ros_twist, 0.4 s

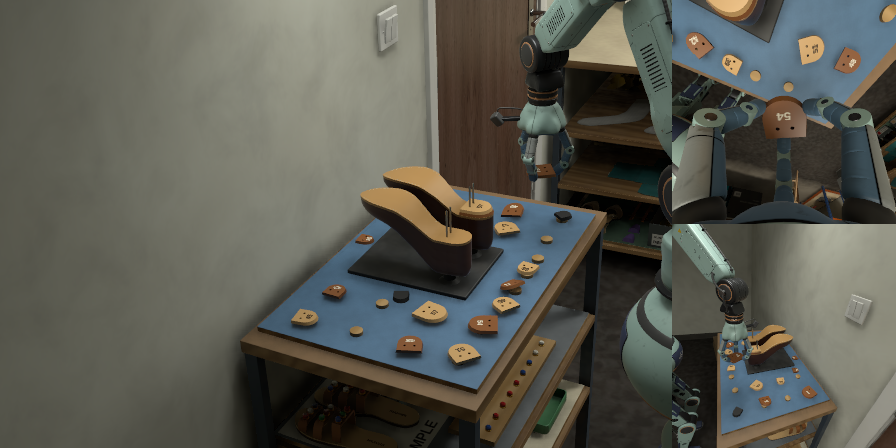R 358 -283 192, 0 0 -100, -8 -100 0, 49, tips 0 -32 146, 28 16 146, -29 16 146. Base. Camera -193 1382 1001, 48 -75 -47, -86 -50 -7

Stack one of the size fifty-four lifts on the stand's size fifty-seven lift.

twist: {linear: {x: 0.072, y: 0.077, z: 0.027}, angular: {x: 0.00, y: 0.02, z: 1.70}}
gripper: {position: 0.034}
thumb: {thumb_x: 0.000, thumb_y: 0.000, thumb_z: 0.000}
index: {index_x: 0.000, index_y: 0.000, index_z: 0.000}
middle: {middle_x: 0.000, middle_y: 0.000, middle_z: 0.000}
cmd_vel: {linear: {x: 0.000, y: 0.000}, angular: {z: 0.000}}
